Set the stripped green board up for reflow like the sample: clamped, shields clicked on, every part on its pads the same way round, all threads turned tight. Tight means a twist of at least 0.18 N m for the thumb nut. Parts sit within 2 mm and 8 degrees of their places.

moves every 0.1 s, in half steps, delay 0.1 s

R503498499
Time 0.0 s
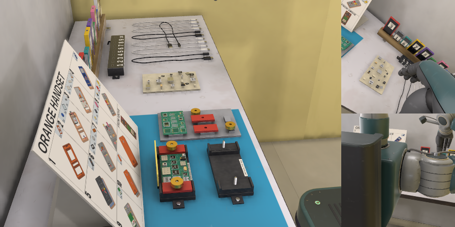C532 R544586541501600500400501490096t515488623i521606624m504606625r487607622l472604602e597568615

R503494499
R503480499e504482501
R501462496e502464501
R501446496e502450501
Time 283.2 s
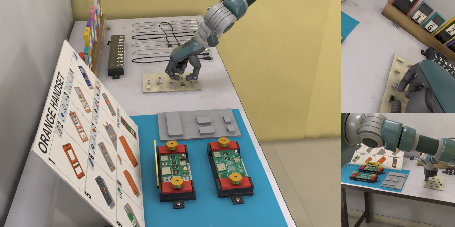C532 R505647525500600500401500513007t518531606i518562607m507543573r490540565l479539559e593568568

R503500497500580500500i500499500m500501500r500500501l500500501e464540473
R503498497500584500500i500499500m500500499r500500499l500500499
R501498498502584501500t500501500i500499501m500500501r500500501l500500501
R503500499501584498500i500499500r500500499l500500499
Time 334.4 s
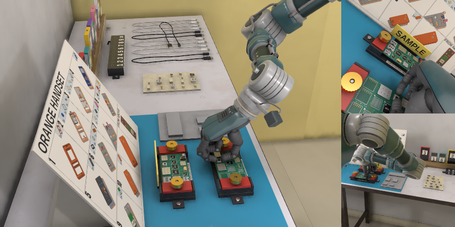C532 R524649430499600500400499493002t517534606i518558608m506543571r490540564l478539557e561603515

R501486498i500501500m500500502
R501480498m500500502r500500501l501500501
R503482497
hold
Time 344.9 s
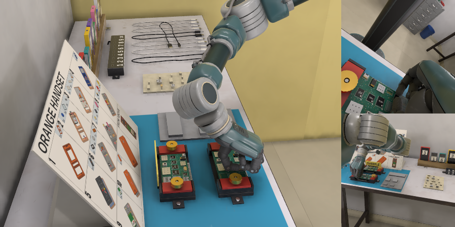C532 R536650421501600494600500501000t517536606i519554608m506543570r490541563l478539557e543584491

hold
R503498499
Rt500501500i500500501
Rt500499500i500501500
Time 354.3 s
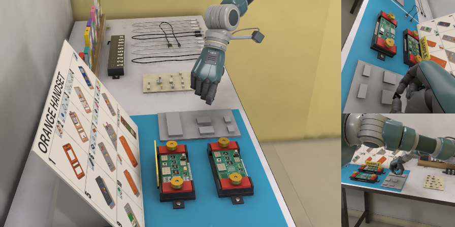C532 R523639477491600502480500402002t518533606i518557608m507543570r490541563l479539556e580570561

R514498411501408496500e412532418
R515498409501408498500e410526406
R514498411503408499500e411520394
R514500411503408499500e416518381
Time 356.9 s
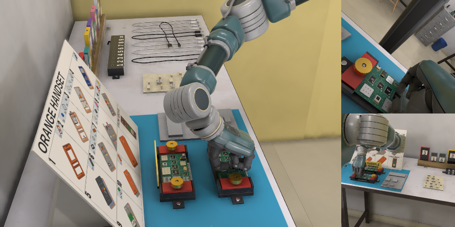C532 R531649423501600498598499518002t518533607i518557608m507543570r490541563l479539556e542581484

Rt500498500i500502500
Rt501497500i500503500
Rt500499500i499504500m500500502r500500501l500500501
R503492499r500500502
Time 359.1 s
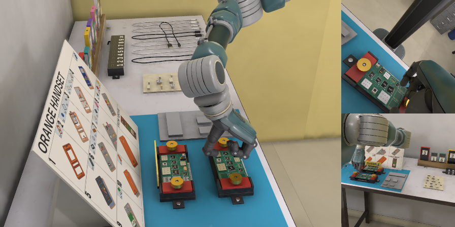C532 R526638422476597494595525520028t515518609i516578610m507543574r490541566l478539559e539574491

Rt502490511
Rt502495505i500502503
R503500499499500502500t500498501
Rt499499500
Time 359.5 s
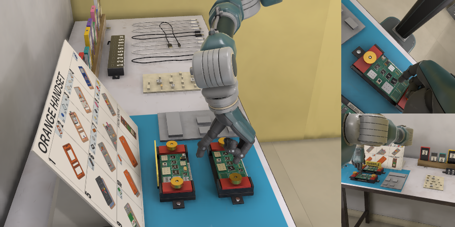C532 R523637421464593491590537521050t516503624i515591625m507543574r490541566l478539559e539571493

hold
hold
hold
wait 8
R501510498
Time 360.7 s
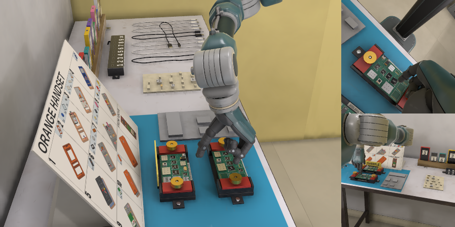C532 R523637421463593491590538521051t515502625i515592626m507543574r490541566l478539559e539572493

R501518498
R503516499
hold
hold
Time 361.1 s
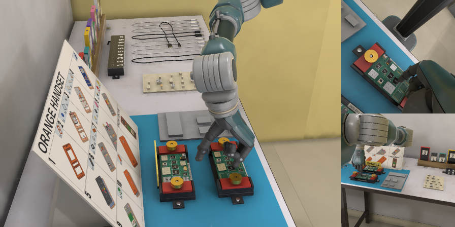C532 R523640421463593491590538521051t515502625i515592626m507543574r490541566l478539559e539573493

hold
R503504499
R501506498
R501506498
hold
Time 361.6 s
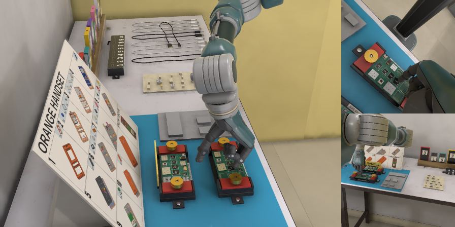C532 R523641421463593491590538521051t515502625i515592626m507543574r490541566l478539559e539573493

hold
hold
R501500496
R500500494
R501500492
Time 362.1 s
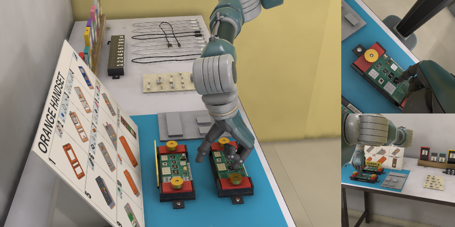C532 R523641421463593491590538521051t515502625i515592626m507543574r490541566l478539559e539573493

R500500494
hold
R501498498i500500499
hold
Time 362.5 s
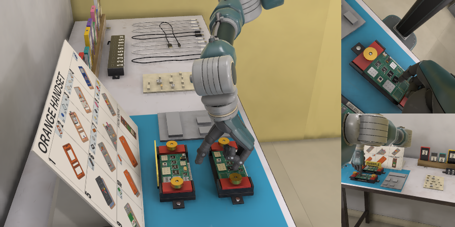C532 R523641420463593491590538521051t515502625i515592626m507543574r490541566l478539559e539573492

hold
hold
R503488499
R504476500501502498500i500500501
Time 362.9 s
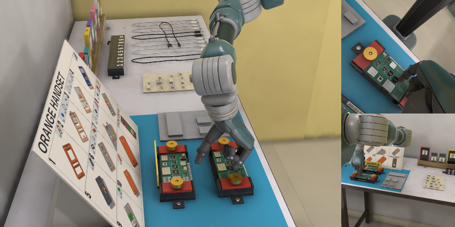C532 R523641420463593491590538521051t515502625i515592625m507543574r490541566l478539559e539573492

R507470499501516496500
R507476499501534492500
R508486501501554487500
R510496502498568482500
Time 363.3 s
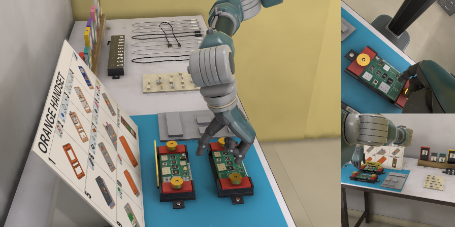C532 R524636420466594497594534507051t515502625i515592626m507543574r490541566l478539559e539572492

R512500503497574480500e509520527
R511500504495576481500e509518538
R511500504492576482500e513520548
R510502506491576484500
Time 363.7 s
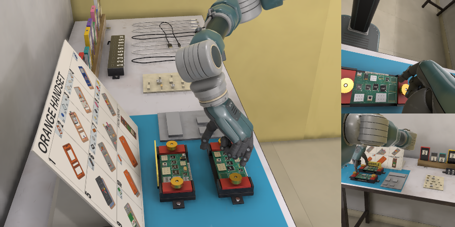C532 R526636421480598509588521459051t515502625i515592626m507543574r490541566l478539559e540576498

R510500506488576487500
R512502507485574488500
R512502507485572490500
R510500506484566491500
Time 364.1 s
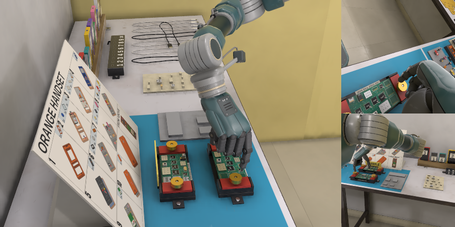C532 R529636423495600507557509418051t515502625i515592626m507543574r490541566l478539559e545581510

R509500504487554495500e526512553
R507500503491538496500
R506500500496520499500
hold
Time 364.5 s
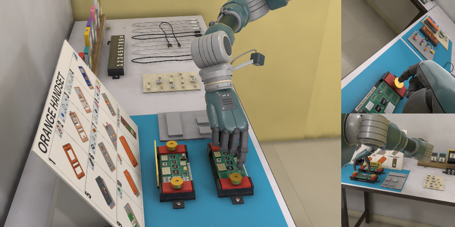C532 R530636424500600500526500403051t515502625i515592626m507543574r490541566l478539559e550584521

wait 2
Ri500501500
Rt500497500i500504500
Rt500492500i500509499
Rt500488499i500511498
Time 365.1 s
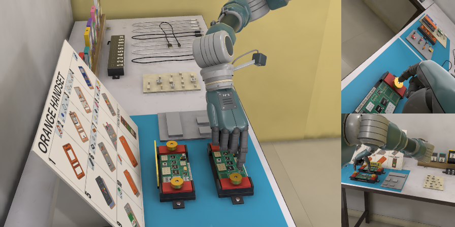C532 R530636424500600500525500403052t515501625i515593626m507543574r490541566l478539559e551584522

Rt500489498i500509498
hold
hold
hold
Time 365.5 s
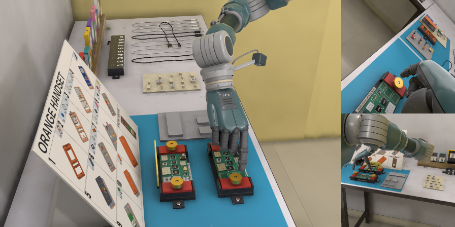C532 R530636424500600500525500403071t515489623i515605624m507543574r490541566l478539559e551584522

hold
R501512498t500507502i500494502
R501522498t500511502i500489502
R503520499
hold
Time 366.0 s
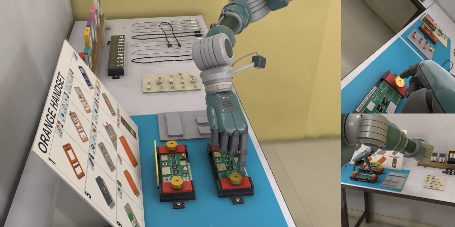C532 R530638424500600500525500403064t515493624i515600625m507543574r490541566l478539559e551585522

Rt500504500i500497500
Ri500496500
Rt500504500
Rt500504500i500496500
Rt500504500i500497500
Rt500504500i500496500
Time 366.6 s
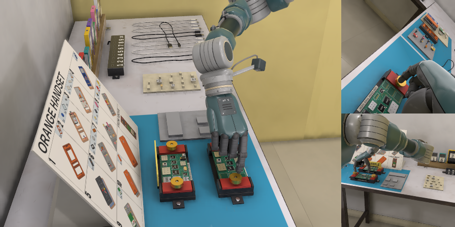C532 R530639424500600500525500403048t515504625i515589626m507543574r490541566l478539559e551585522

Rt500504500i500497500
Ri500496500
Rt500503500i500496500
Rt500503500i500496500
Rt500503500i500496500
Rt500503500i500496500
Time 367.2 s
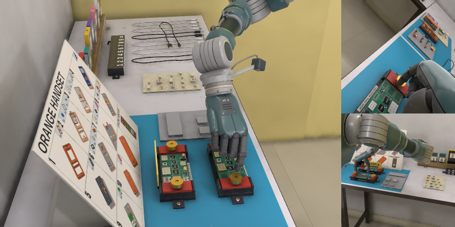C532 R530639424500600500525500403040t515508625i515583626m507543574r490541566l478539559e551585522

Rt500503500i500496500
Rt500503500i500495500
Rt500504500i500495500
Rt500504500i500494500
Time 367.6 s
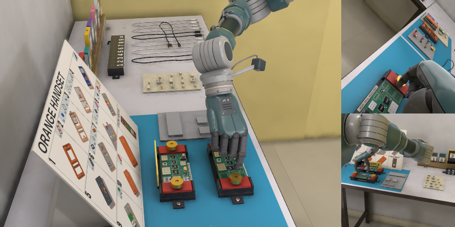C532 R530639424500600500525500403034t515512625i515578626m507543574r490541566l478539559e551585522

Rt500504500i500494500
Rt500504500i500494500
Rt500504500i500494500
Rt500505500i500494500
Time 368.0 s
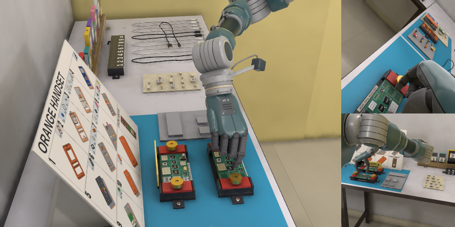C532 R530639424500600500525500403026t515516625i515571626m507543574r490541566l478539559e551585522

Rt500505500i500494500
Rt500505500i500494500
Rt500505500i500493500
Rt500506500i501493500
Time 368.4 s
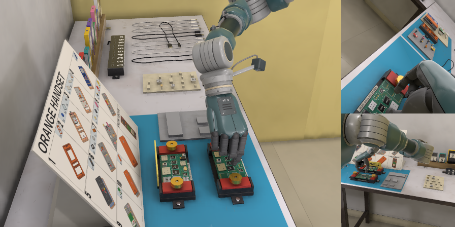C532 R530639424500600500525500403017t515522625i515564626m507543574r490541566l478539559e551585522

Rt500506500i501493500
Rt500506500i501493500
Rt500506499i501493499
Rt500506500
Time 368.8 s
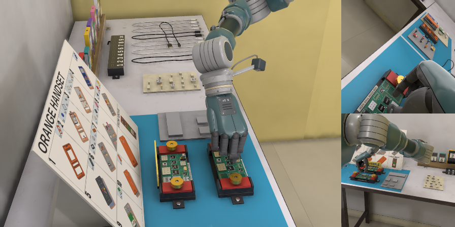C532 R530639424500600500525500403006t515529625i516556626m507543574r490541566l478539559e551585522

Rt500505500
Rt500504500
Rt500505500
Rt500506500
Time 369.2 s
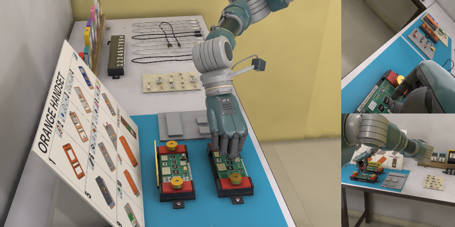C532 R530639424500600500525500403000t515535625i517550625m507543574r490541566l478539559e551585522

hold
R503506497500502500500t500505499
R502516494500506500500t500506498i500495499m499500499r500500499
R503524493500508500500m500500497r500500497l501500498
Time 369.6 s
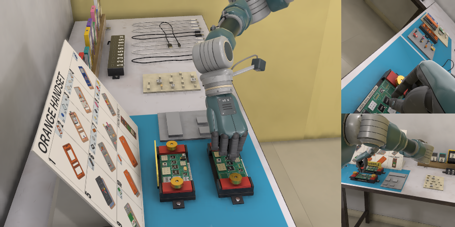C532 R530640424500600500525500403000t515539625i517552626m507543574r490541566l478539559e551586522

R502524494500506500500i501494498
R503518497m500500497r500500497l501500497
Rm500500497r500500497
Rl500500498
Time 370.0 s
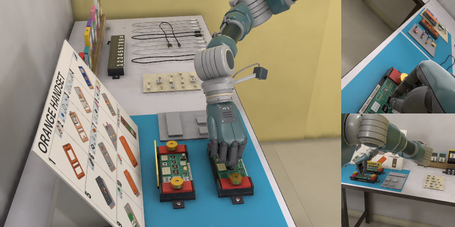C532 R530644423500600500521500402000t515540624i517551625m507543571r491540563l479539557e552588521

R503500499t501504499i501496499r499501498
Rl500501499
hold
R501502498t500504498
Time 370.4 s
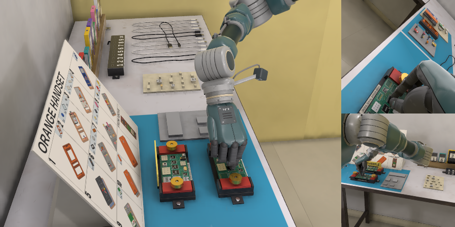C532 R530644423500600500521500402000t515540625i517551626m506543569r490541561l479540555e552588521

R501504498t500505498m500500499
hold
R503502499
hold
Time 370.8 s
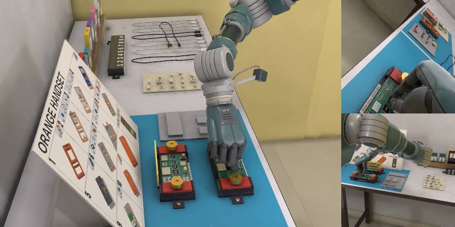C532 R530645423500600500521500402000t515539624i517550625m506543568r490541561l479540555e553588521

Rt500504499
Rt501507498i501494498
Rt501512496i502489496r500500499l500500499
Rt501515494i502486494m500501498r500501498l500500498
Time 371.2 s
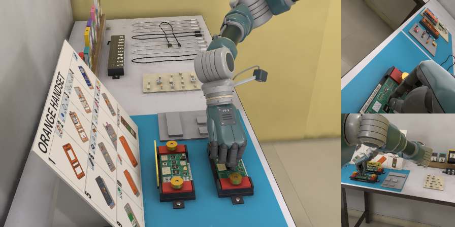C532 R530645423500600500521500402000t515539624i517550625m506543568r490541561l479540555e553588521

Rm500500497r500501497l500501498
Rt502516495m500500497l500501498
Rt502510497i502491496m500501498r500501498
Rt502508498i501493498m500501500r500500501l501500500
